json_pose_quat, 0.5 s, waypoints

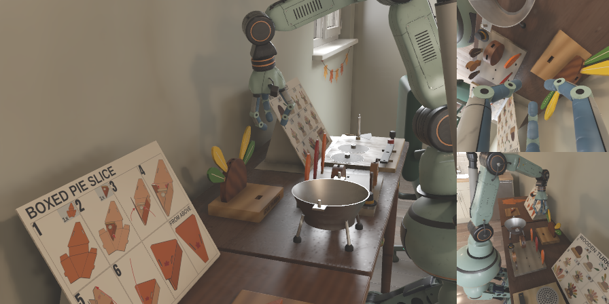R 380 112 255, -6 -22 -97, 100 2 -7, 44, tips 0 -30 147, 26 15 146, -26 15 147. Base. Camera -39 1364 560, 39 -88 -28, -92 -39 -3
{"arm": {"position": [0.380, 0.112, 0.255], "rotation": [0.055, 0.692, 0.712, -0.103], "gripper": 0.044, "thumb": [0.000, -0.030, 0.147], "index": [0.026, 0.015, 0.146], "middle": [-0.026, 0.015, 0.147]}, "base": [0.000, 0.000, 0.000]}

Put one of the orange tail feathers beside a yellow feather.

{"arm": {"position": [0.312, 0.056, 0.217], "rotation": [0.001, 0.696, 0.718, -0.004]}}
